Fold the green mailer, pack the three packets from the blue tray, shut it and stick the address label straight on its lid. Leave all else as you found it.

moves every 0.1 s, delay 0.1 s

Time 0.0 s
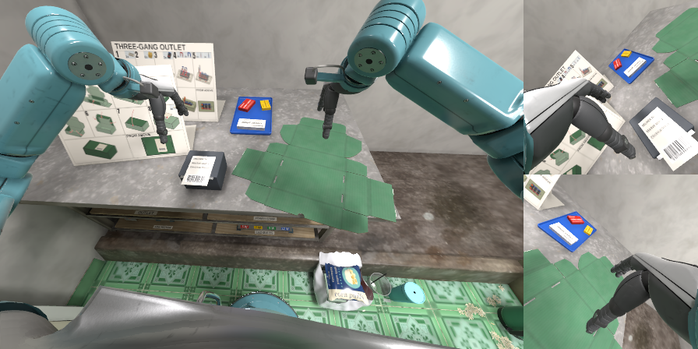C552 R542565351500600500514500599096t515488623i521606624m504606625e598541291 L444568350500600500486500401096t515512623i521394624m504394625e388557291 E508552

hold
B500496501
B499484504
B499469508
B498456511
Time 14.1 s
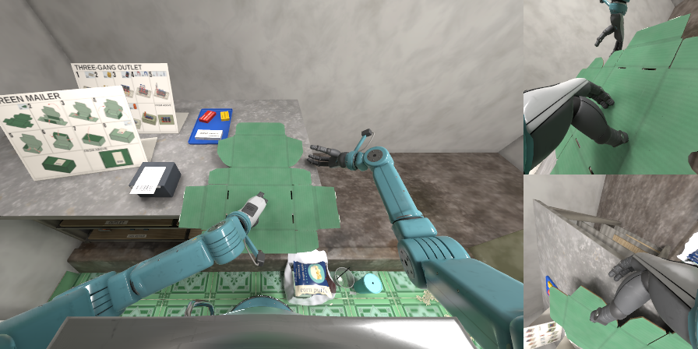C550 R551617378409501541517592535077t515501624i521592625m504593625e587595276 L497630320500595530455527415061t514491625i521417626m504413625e419605259 E500550

L500500500500500500500
hold
hold
Lm499500500
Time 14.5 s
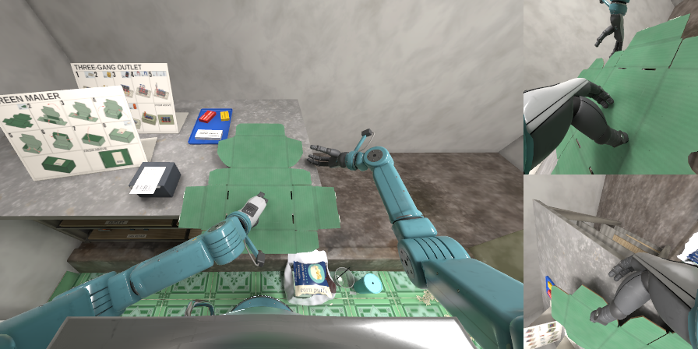C551 R551617378409501541517592535077t515501624i521592625m504593625e587595276 L497630320500596530455526415064t514492625i521413626m505413625e419605259 E500550

L500500500
hold
hold
hold
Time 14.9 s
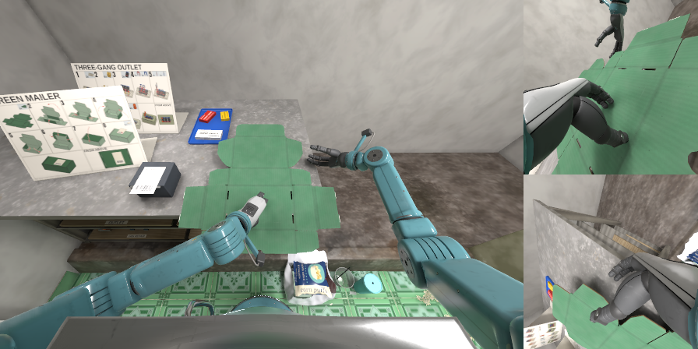C550 R551617378409501541517592535077t515501624i521592625m504593625e587595276 L497630320500596530455526415064t514492625i521413626m504413625e419605259 E500550

R497500499
R484500499 Lt501502500i500499500m500499500
R469500499 Lt501504500i500497500m500497500
R461500500 Lt501507500i500495500m500495500
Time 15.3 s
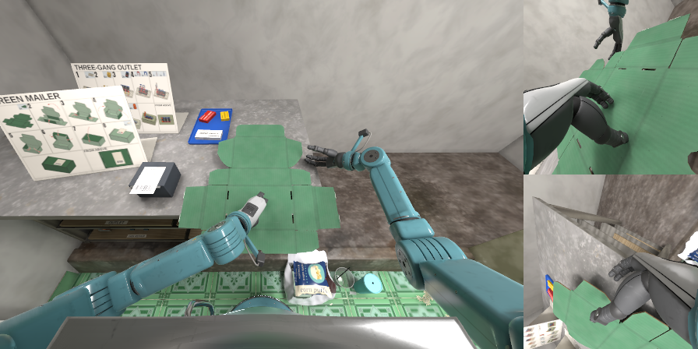C550 R546617378409501541517592535077t515501624i521592625m504593625e586595275 L497630320500596530455526415064t514492625i521413626m504412625e419605259 E500550

R460500499 Lt501508500i500495500m500495500
R461501499 Lt501507500i500496500
R464501499 L500500501499500500500t501506499
R477500500 L499494503491500500500
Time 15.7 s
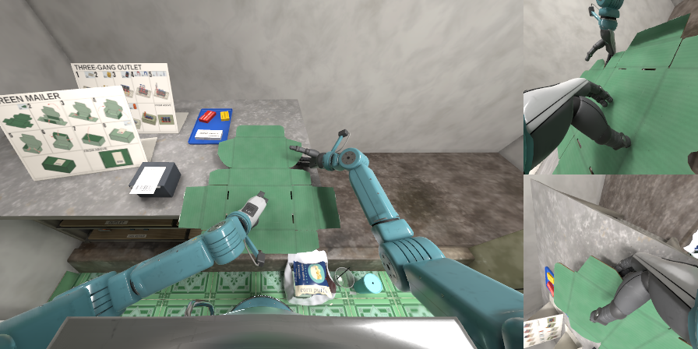C550 R530617378409501541517592535077t515501624i521592625m504593625e579598276 L497630320500596529455526415076t515499625i521407626m504407625e419605259 E500550

L499488506486501501500
L504485506495509506500t500501500
L507488504508517512500t500498500
L508493503516522515500
